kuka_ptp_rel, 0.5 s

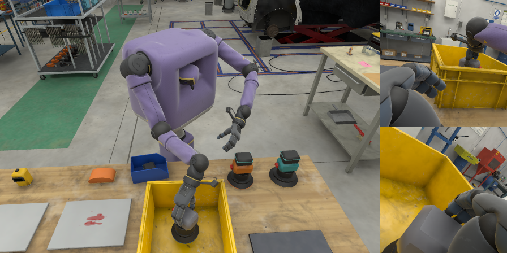R joints 35 6 11 68 135 83 -105, 547 -481 1025, 11 -17 -98, 3 -98 17, 60, tips 17 4 106, 26 79 106, 7 79 106. L joints 65 20 -98 82 128 -10 -7, 433 -93 1063, -37 -70 -62, -81 56 -15, 83, tips 17 11 104, 26 -92 107, 7 -92 107. Torso joints 536. Camera 908 -836 1828, -54 58 -61, 74 67 -1

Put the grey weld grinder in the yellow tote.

R: PTP_REL {A1 -0.28, A2 -0.07, A3 0.10, A4 -6.78, A5 -0.84, A6 -5.03, A7 5.02}
R: GRIP(45.2)
L: PTP_REL {A1 -0.03, A2 -0.02, A3 0.04, A4 -0.06, A5 0.01, A6 -0.05, A7 -0.02}
